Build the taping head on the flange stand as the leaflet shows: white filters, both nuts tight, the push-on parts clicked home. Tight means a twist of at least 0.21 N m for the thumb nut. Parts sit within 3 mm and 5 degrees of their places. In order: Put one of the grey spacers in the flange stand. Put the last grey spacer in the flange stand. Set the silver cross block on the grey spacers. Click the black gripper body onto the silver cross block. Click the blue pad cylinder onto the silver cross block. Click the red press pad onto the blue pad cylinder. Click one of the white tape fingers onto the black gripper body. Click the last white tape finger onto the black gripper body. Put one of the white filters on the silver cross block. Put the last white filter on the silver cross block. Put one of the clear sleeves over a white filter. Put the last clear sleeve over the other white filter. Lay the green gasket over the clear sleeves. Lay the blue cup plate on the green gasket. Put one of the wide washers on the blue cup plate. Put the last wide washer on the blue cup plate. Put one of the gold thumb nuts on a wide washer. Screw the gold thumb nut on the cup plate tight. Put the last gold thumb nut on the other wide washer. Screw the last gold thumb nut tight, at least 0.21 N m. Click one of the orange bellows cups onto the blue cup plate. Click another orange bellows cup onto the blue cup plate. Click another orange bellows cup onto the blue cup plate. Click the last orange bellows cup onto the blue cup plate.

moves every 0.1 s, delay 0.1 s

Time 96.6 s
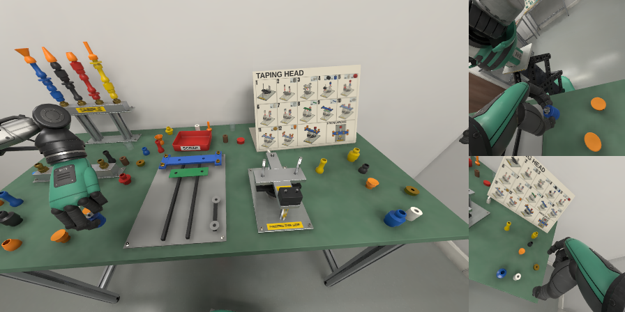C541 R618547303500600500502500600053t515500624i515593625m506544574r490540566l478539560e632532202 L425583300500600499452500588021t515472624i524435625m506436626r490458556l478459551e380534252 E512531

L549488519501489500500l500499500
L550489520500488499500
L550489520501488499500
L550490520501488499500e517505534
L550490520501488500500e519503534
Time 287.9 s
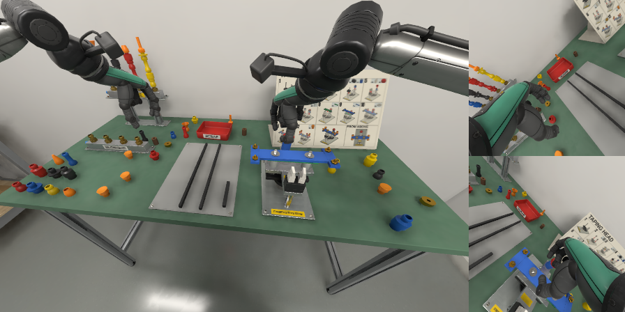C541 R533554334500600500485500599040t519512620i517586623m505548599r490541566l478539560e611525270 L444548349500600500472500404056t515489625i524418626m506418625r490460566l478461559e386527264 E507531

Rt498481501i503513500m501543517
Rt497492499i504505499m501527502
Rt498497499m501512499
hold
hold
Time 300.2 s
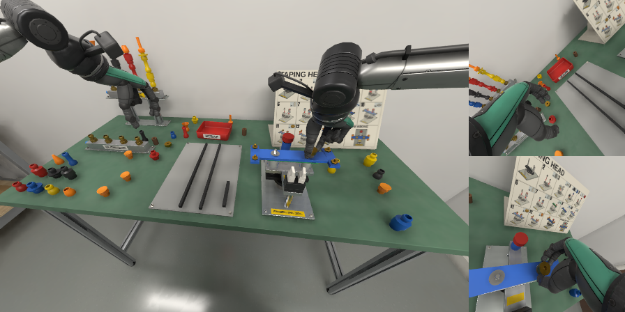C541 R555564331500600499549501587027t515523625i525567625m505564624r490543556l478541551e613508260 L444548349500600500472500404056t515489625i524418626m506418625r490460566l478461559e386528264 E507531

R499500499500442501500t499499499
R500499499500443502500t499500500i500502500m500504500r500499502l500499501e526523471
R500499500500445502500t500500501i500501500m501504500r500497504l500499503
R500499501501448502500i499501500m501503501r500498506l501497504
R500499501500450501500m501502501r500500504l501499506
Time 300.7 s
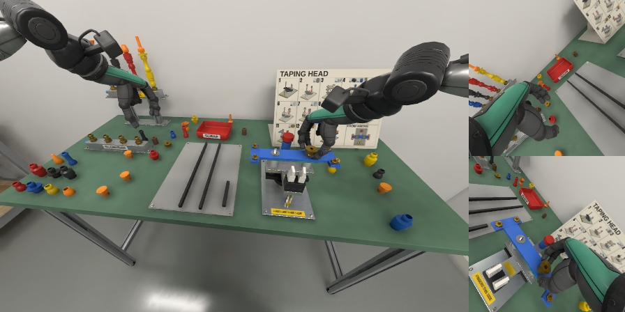C541 R554564331501600499453501588032t515523625i524570625m506569625r490540560l478540554e624519249 L444548349500600500472500404056t515489625i524418626m506418625r490460566l478461559e386528264 E507531

R500499500500450501500r500500503l500500504e499519510 Le500499500
R500499500500448502500r500500502l500500502
R500500500499445502500r500500502l500500502
R499500500499443501500t500507500i500495500m500495500r500500503l501500502
R499500500499442501500
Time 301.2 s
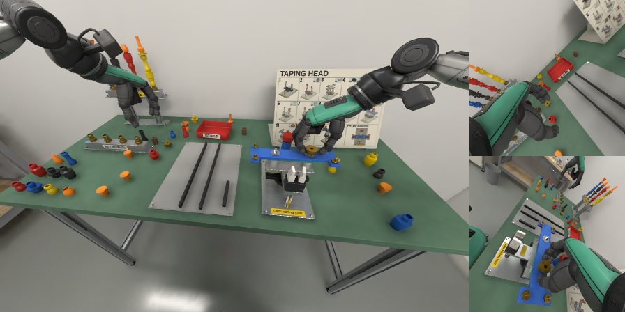C541 R555564331501600500401501512030t515524625i524570625m506570625r490541564l478539559e619526260 L444547349500600500472500404056t515489625i524418626m506418625r490460566l478461559e386528264 E507531

R499499500499442501500t500507500i500495500m500495500e465503541
R499499499499442501500t500502500i500499500m500499500
R500499499499463500500t501507498i500496499m500497499r500500499
R500500499499507499500t501513496i499493498m500494498r500500497l500500497
R501500499499542499500t501516495i499492498m500494497e528496473
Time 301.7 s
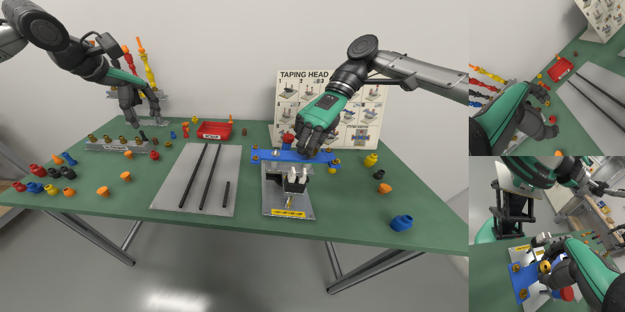C541 R555564331501600500409501458021t515529625i524566625m506565625r490541564l479539558e609528272 L444548349500600500472500404056t515489625i524418626m506418625r490460566l478461559e386528263 E507531

R501499498500556500500t501513496i499494498m500496498r500500497l501500497
R500499499500558500500t502514496i499493498m500495498r500500497l501501498
R499499499501558500500t504515496i499492498m499493498l501501498
R499499500501557500500t504516495m499493497r500500497l500500498e521491465
R499499500501554500500l500500498
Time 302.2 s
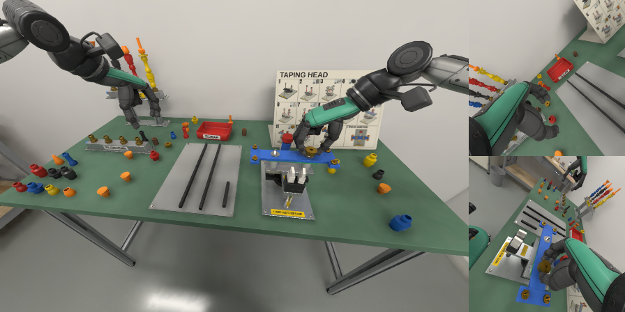C541 R555564331501600499417501556020t514530624i524566625m506564624r490541560l479540554e623526254 L444548350500600500472500404056t515489625i524418626m506418625r490460566l478461559e386528264 E507531

R499499500501552500500i498492498m500494498r500501497l500500498
R499499500501550500500
R499499501501550500500m500495498r500501498l500501498e496485501
R499499501501553499500
R499499501501556499500e482479522
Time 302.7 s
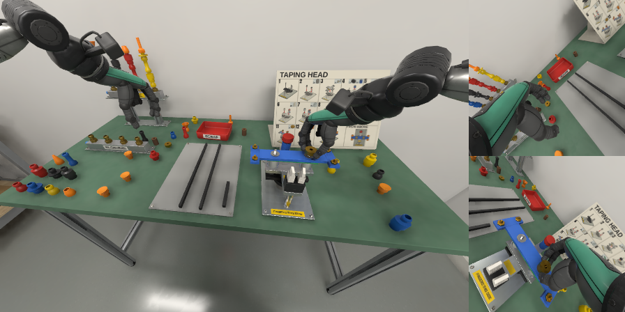C541 R555565331500600499485501599020t514529624i524566625m506564624r490542557l478541552e623519251 L444548350500600500472500404056t515489625i524418626m506418625r490460566l478461559e386528264 E507531

R500499502501558499500t504517495r500501499l500501499
R501499502501559499500e465477536
R501498502500559498500
R501498502500558498500e457483536
R501499502500558498500e452477530
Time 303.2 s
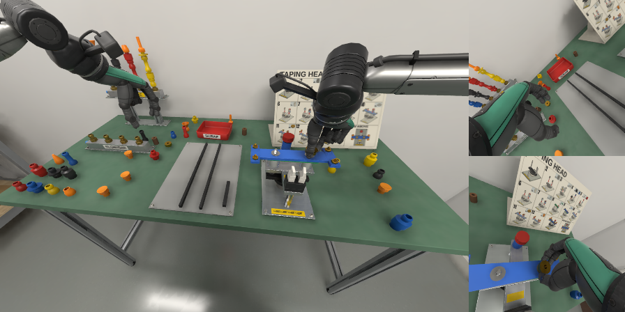C541 R555564331499600499578501563021t514529624i523565625m506563624r490542556l478542551e607509268 L444548349500600500472500404056t515489625i524418626m506418625r490460566l478461559e386528264 E507531

R502499502500557498500e448467520
R502498502500540498500e461475511
R502498502500518499500m500497499r499501499
R503498501
R503498501
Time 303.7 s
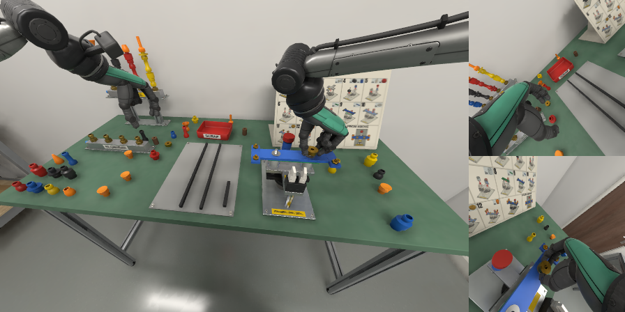C541 R554564330499600500599501512021t513528624i523565625m506564624r490543556l478542551e592500273 L444548349500600500472500404056t515489625i524418626m506418625r490460566l478461559e386528264 E507531

R503498501500499499500t505515496i499494498
R502498501500482499500t502507499i500498500m500499500
R502498501500460500500t499500500i500501500m500501500e526497481
R501499500500446501500t499499500i500501500m500502500
R501499499500442501500t499499500i500502500m500502500e542507468
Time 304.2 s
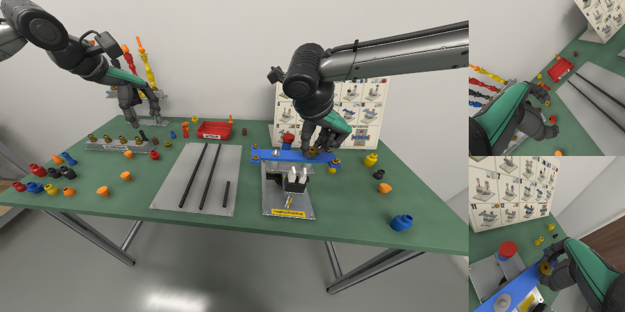C541 R555564331500600499583501556024t513526625i523566625m505565625r490543556l478542551e602500267 L444548350500600500472500404056t515489625i524418626m506418625r490460566l478461559e386528264 E507531

R500500499500442500500t499499499i500502500m500503500
R500500500500442500500t499497499i500504500m500504500
R500500500500442501500t500497499i500502500m500503500r500500501e536525467
R500499500500443501500t501497500i500502500m500502500r500499502l500499501
R500499500500446501500t502499500m501502500r500498506l501498505
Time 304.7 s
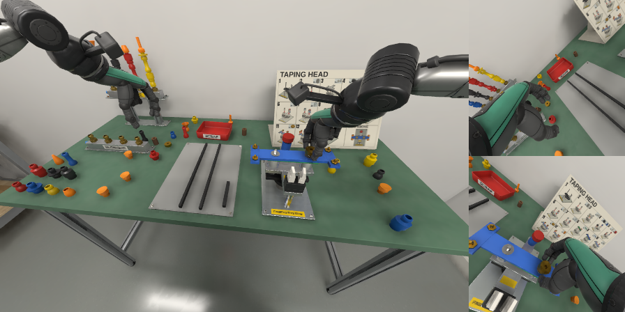C541 R554564331501600499484501599032t513522624i523570625m505569625r490542557l478541551e621510250 L444548349500600500472500404056t515489625i524418626m506418625r490460566l478461559e386528264 E507531

R501499500501450501500r500499504l500498504
R501500501501451501500m501501501r500499507l501498506
R500500501500452501500r500499505e503521507
R500500501499451501500l501500504e497524517 Le500498500
R500500501499448501500l500500502
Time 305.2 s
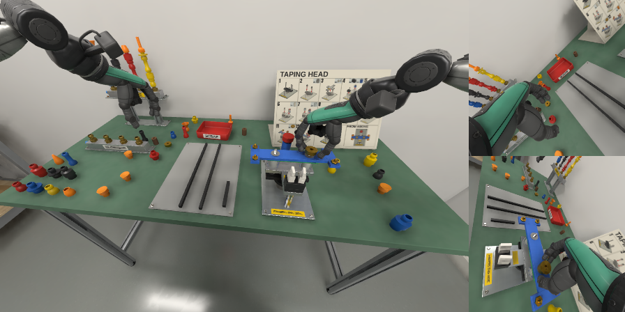C541 R555564331501600500419501559033t514522624i523570625m507571626r490540565l479539558e624522251 L444548349500600500472500404056t515489625i524418626m506418625r490460566l478461559e386528264 E507531

R500500501499444502500t501501500i500498500m500497500r500500501
R499499501499442502500t501504500i500495500m500494500
R499499500499442501500e468504541
R499499500499442501500t500504500i500495500m500494500
R499499500499447500500t500503501i501500500m500499500
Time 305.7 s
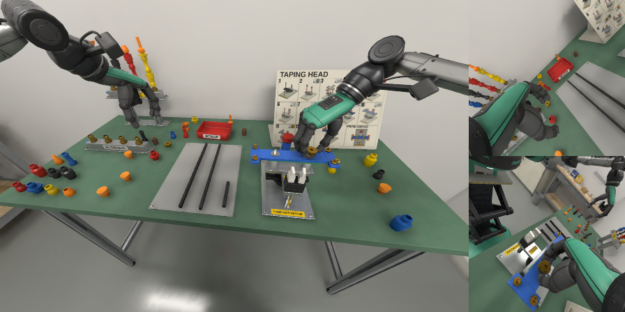C541 R554564331500600500412500452024t515526624i524567626m507565626r490540566l478539559e611527270 L444548350500600500472500404056t515489625i524418626m506418625r490460566l478461559e386527264 E507531

R499501499499484500500t500503500i500500499e487499512
R501501499500527499500t500501500i500497499m500497499
R503500498500552499500t501508498i499494499m500494498r500500498l501500499e536496464
R502498498501558500500t502514496i499491498m499491497r500500497l501501497
R500499499501559500500t502516495i499491498m499490496
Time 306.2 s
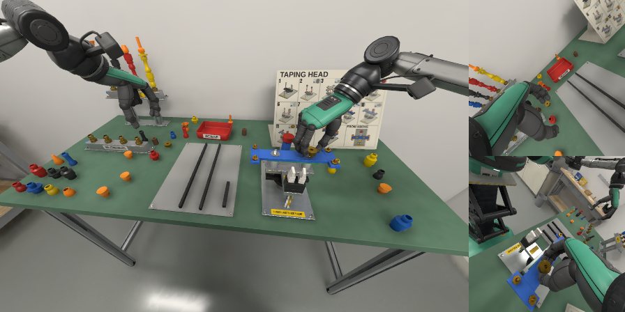C541 R555565331501600500400501508021t514528624i524565625m506564626r490540564l479539557e617526263 L444548350500600500472500404056t515489625i524418626m506418625r490460566l478461559e386527264 E507531

R500499499501558500500t503516496i499490498m499489496r500500497l501501497e525493462
R500499499501556501500r500500497l501500498
R500499498501553501500l500500498
R500498498501551500500t503516495r500500497l500500498e504487486
R499499498501551500500
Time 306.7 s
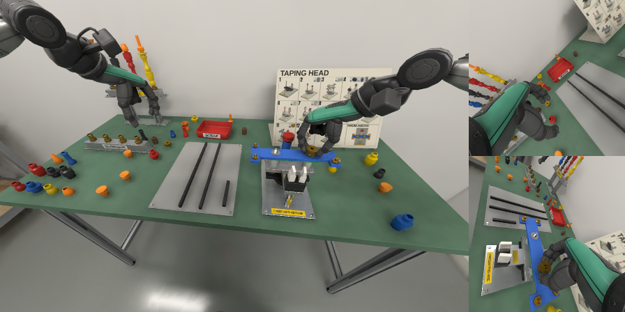C541 R555564331501600499442501582020t514528624i525564626m506563626r490540560l479540554e625521249 L444547349500600500472500404056t515489625i524418626m506418625r490460566l478461559e386527263 E507531

R499499498501552500500i498491497r500501497l500501498e492481505
R499499499501555500500
R499498499501557499500
R498498499501558499500i498490497r500501498l500501498e468475533
R498498499501559499500
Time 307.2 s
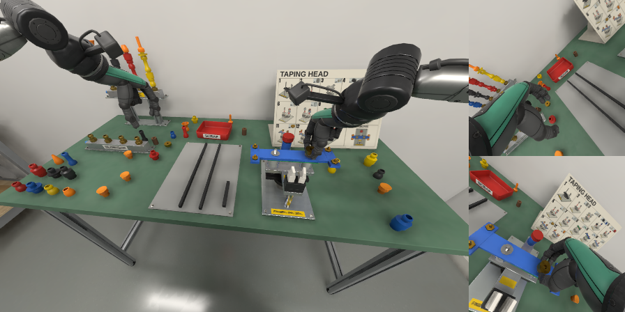C541 R555564330500600499536501593020t515528624i524564625m506562625r490541557l478541552e616511258 L444548349500600500472500404056t515489625i524418626m506418625r490460566l478461559e386527263 E507531

R499498500501559499500e457479536
R499498500501558499500r500502499
R499498500500558499500e453481527
R499498500500541499500t501511497i499495498m500495498r500501500e461477514
R499497500501499499500t500502500i500499500m500499500r500499500
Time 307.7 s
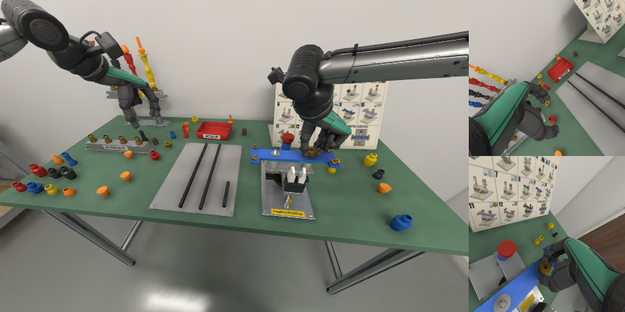C541 R554565330500600499597501525021t514527624i524564625m506562625r490543556l478542551e595501272 L444548349500600500472500404056t515489625i524418626m506418625r490460566l478461559e386527263 E507531

R500498500501462500500t500499500i500501500m500501500e524495479
R501498500500445501500t501498500i500501500m500501500r500499500
R500499500500442501500t500498500i500502500m500502500e542510467
R499500500500442501500t500498500i500502500m500503500
R499500500500443501500t500496500i500504500m500507499r500499502l500499502
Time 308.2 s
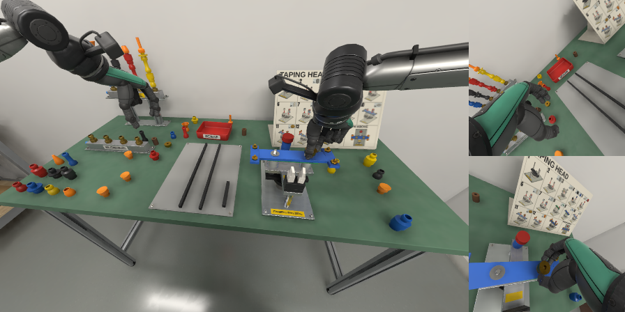C541 R554564331500600499543501590027t515524624i524567626m506565626r490542556l478542551e612504258 L444548350500600500472500404056t515489625i524418626m506418625r490460566l478461559e386527264 E507531

R500500499500444501500t500497500r500499504l501498505e533526469
R500500499500446501500t500499500r500499507l500499504
R500500500500449501500r500499506l501498504
R500500501500451502500m501500500l501498503
R500500501500452502500r500500502l501499503
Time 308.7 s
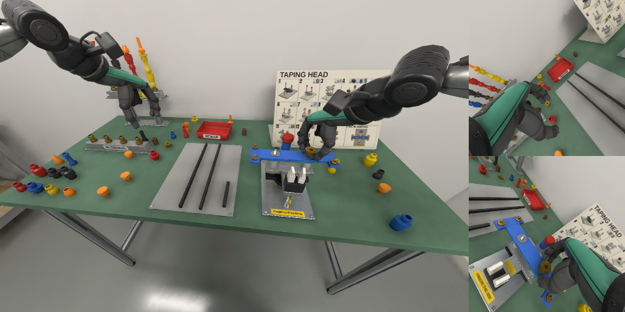C541 R554564331501600500451501587034t515522624i524570626m506571625r491540563l479539556e624516248 L444548350500600500472500404056t515489625i524418626m506418625r490460566l478461559e386527264 E507531

R500500501499452501500r500500502e501524513
R500500501499450501500
R500501500499446502500r500500502l500500501
R499500500499444502500t500505500i500494500m500496500l500500501
R498500500499443501500
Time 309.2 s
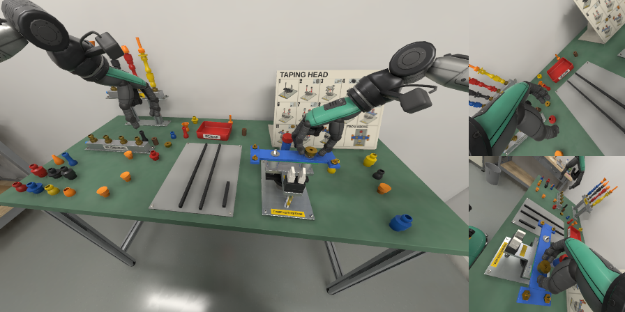C541 R555564331500600501400500502029t515524624i524568626m507569625r491540566l479539559e620526259 L444548350500600500472500404056t515489625i524418626m506418625r490460566l478461559e386527264 E507531

R498499500499442500500t500505500i500494500m500495500e464502543
R499499500498442500500t500504500i500500499m500495500
R499499500498463500500t500499500
R500500499499506500500t500504499i499494499m500499499r500500499e503500498
R501500499500542499500t501511497i499491498m499497498r500500497l500501498
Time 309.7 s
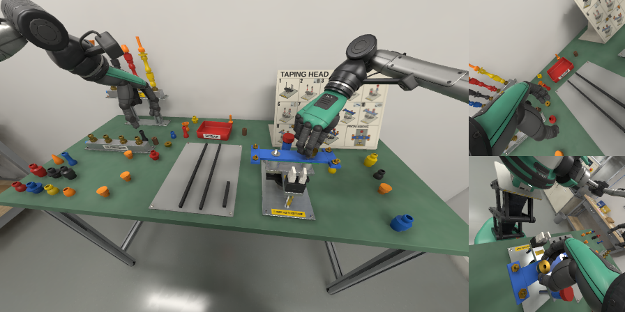C541 R554564331500600500413500450024t515527624i524567625m507564625r491540566l479539559e608527272 L444548349500600500472500404056t515489625i524418626m506418625r490460566l478461559e386527263 E507531

R502500498500556499500t501513496l501500497e536496462
R501500498500558500500t503513496i499492498m500495498r500500497l501500497
R500500498500559500500t504514496i498491498r499500497l501501498e528491459
R500500498501557500500t505514496i498490497m500494498l500500498
R500499498501554500500r500500497l500500498
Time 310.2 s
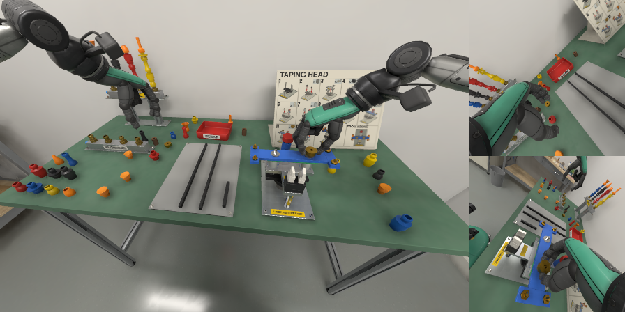C541 R555565331501600500417501556020t513529623i524565625m506564624r490540561l479539555e623524253 L444548350500600500472500404056t515489625i524418626m506418625r490460566l478461559e386527264 E507531

R499499498501552500500l500500498
R499499498500551500500r500501497l500501498e501486491
R499499498501551500500
R498499498501553500500
R498499499501556499500t505514496r500501498l500501498e480476522
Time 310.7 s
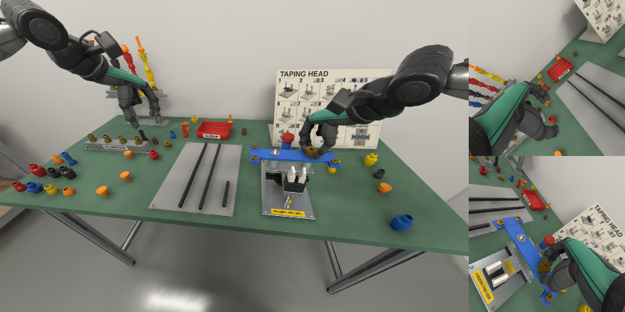C541 R555564331500600499485501599020t513529623i524565625m506564624r490541558l479540553e623517250 L444548349500600500472500404056t515489625i524418626m506418625r490460566l478461559e386527263 E507531

R498499499500558499500
R498499500500559499500e464475536
R498499500501559499500m500496498r500501499l500501499
R499498500501558498500e456484536
R499499501500558498500e453482531
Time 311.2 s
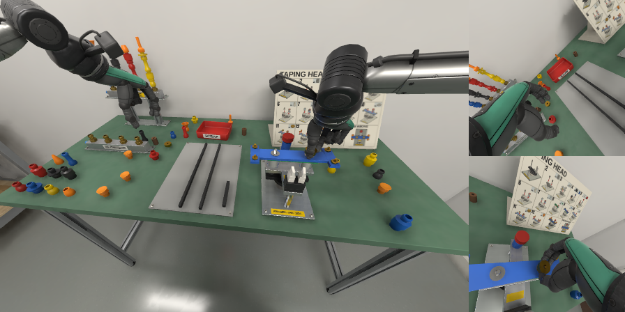C541 R554564330499600500584501555020t514528624i524565625m506563624r490542556l478542551e606506267 L444548349500600500472500404056t515489625i524418626m506418625r490460566l478461559e386527264 E507531

R499499501500557498500e449478525
R499498501500540498500e463482514
R500498501501518499500
hold
hold
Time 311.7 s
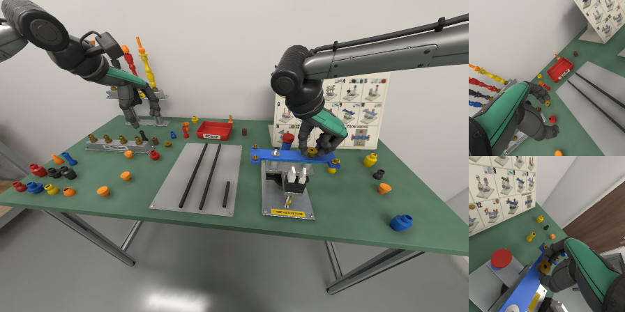C541 R554565330500600500599500512020t514528624i524565625m506563624r490542556l478542551e592501273 L444548350500600500472500404056t515489625i524418626m506418625r490460566l478461559e386527264 E507531

R500498501500477500500t505513497i499492498m500497499
R500499500500454500500t502505499i499496499m500499500e530498478
R501498500500444501500t500499500i500500499m500501500
R500499500500443501500t499499500i500501500m500501500e542509468
R499499501500442501500t499498500i500501500m500502500
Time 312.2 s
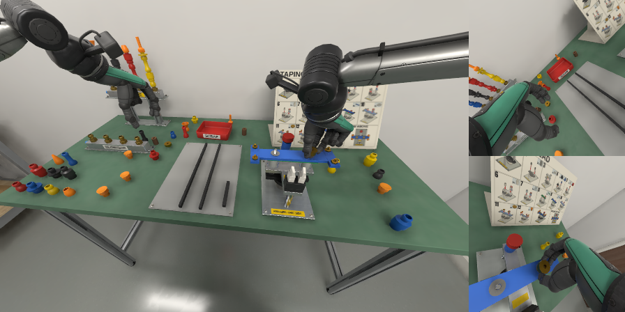C541 R554564330500600499566501575024t515527624i524567625m506564624r490542556l478542551e607502263 L444548349500600500472500404056t515489625i524418626m506418625r490460566l478461559e386527264 E507531

R499500500500442501500t499498500i500502500m500503500e540521465
R500500499500444501500t499497500i500502500m500503500
R500500499500445501500
R500500500500448501500t500499500i500501500
R501500501500450501500e512519490
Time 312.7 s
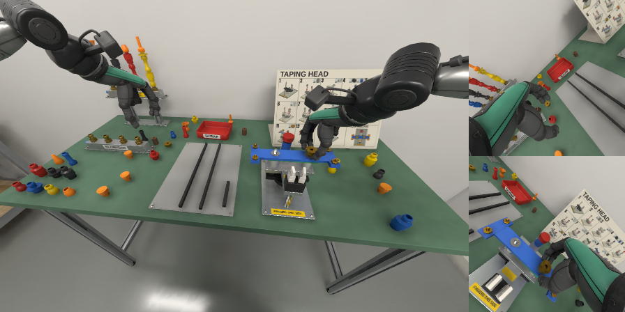C541 R554564330501600499472501596030t513524624i524569625m506568624r490542556l478542551e623514249 L444548349500600500472500404056t515489625i524418626m506418625r490460566l478461559e386527264 E507531

R500500501500452501500
R500500501500452502500r500499501l500499501e502522509
R500501501499451502500i500501500m500501500r500497503l501497503e497526519 Le499501500
R500501501498448501500t501499500m500502501r500498506l500499504
R499500501499444501500t501503500i500497500m500499501r500499509l501498508
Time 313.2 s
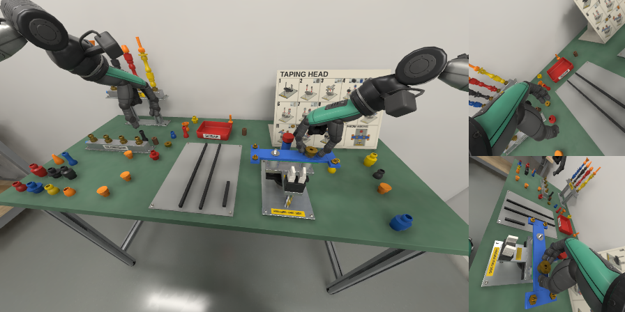C541 R555564331501600500408501538031t514524624i524570625m506569624r490540559l478540553e622524255 L444548349500600500472500404056t515489625i524418626m506418625r490460566l478461559e386527263 E507531

R498499500499442501500t501504500i500496500m500497501
R498500499498442501500i500496500m500496500e466503542
R498500499498442500500t501503500i500501500m500495500
R498499500499453500500t500503501i500501500m500496500
R499500499499493500500t500503499i499497499m500498499e493499507
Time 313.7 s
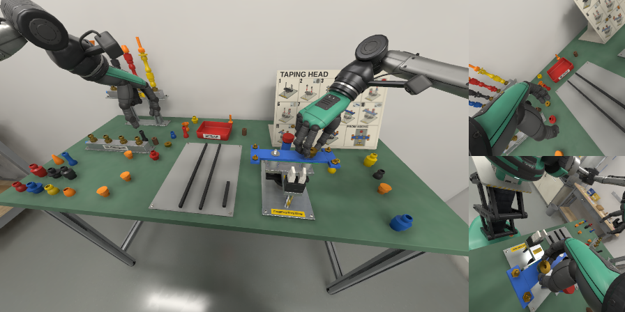C541 R554564331499600501418500442025t515527625i524568625m506564626r490540566l479539559e607527274 L444548349500600500472500404056t515489625i524418626m506418625r490460566l478461559e386527263 E507531

R500500499499533499500t500511497i499494499m500497498r500500497l500501498
R502500497499554499500t502516495i499491498m500494497l501500497
R502500497500558500500l501500497e535496459
R500500497500558500500t505515496i499491498m500493498r500500497l501500497
R500500497500557500500i499490498
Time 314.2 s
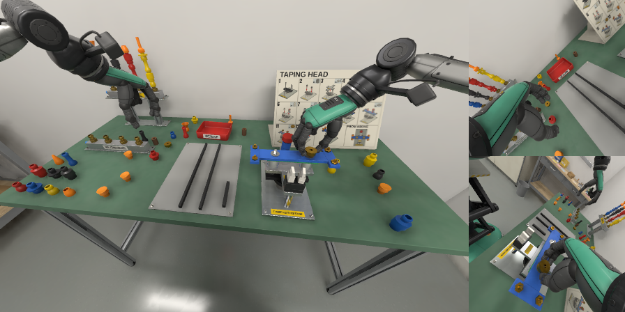C541 R555565332501600500403501523021t512529624i524567625m506563624r491540563l479539556e621525258 L444548350500600500472500404056t515489625i524418626m506418625r490460566l478461559e386527263 E507531

R499500497500555500500r500500497l500500498e516490469 Le500501500
R499500496500553500500r500500497l500500498
R498500496500551500500
R498500497500550500500t506515496r499501497l500501498e497485498
R497500497500552500500
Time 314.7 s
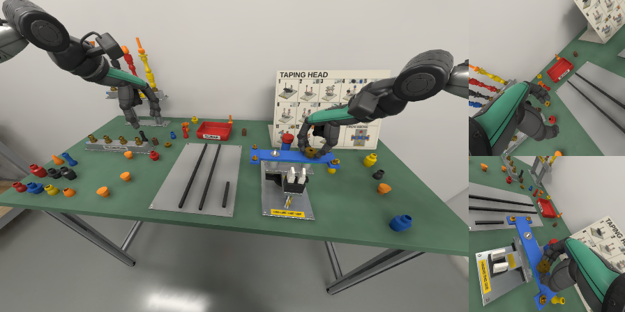C541 R555565331500600499461501592020t513529624i524566625m506563625r491540559l479539553e625520248 L444548350500600500472500404056t515489625i524418626m506418625r490460566l478461559e386527263 E507531

R497499497500556499500
R497499498501558499500t506515496r500501499l500501499e474474528
R497499499501558499500
R497499499500558499500
R497499500500559498500i498490497m500495498r500501499l500501499e454483540
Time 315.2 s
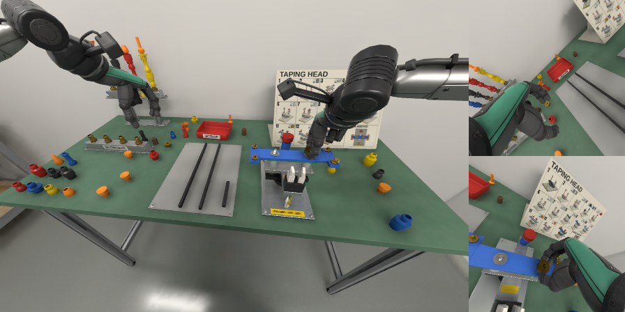C541 R555565330499600499566501575020t514529624i524566626m506562625r490541557l478541552e612509262 L444548349500600500472500404056t515489625i524418626m506418625r490460566l478461559e386527264 E507531

R497499501500559498500e453482534
R497499501500558498500e447476527
Rt503508498i499495499m500498499e465479512
R499498502501490499500t501500500i501500500m500499500l500499501
R500499502500456501500t500499500i500501500m500501500r500500501e529498477
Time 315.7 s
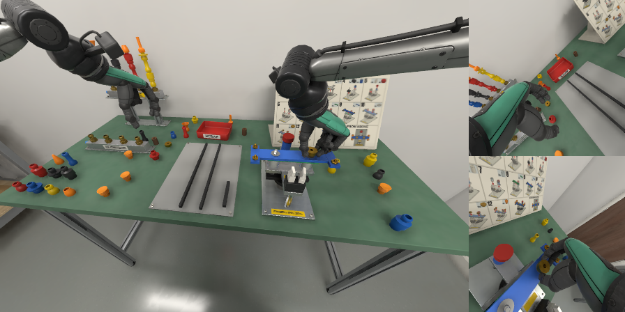C541 R554565330500600499591500542023t514528624i525567626m506564625r490542556l478541551e597500270 L444548349500600500472500404056t515489625i524418626m506418625r490460566l478461559e386527264 E507531

R501499501500444501500t500498500i500501500m500501500
R500499500500443500500t500498500i500502500m500501499
R499500500500443500500t500497500i500503500m500502500e542519466
R499500500500443501500t500496500i500504500m500504500
R500500500500444501500t500498500i500502500e532524469
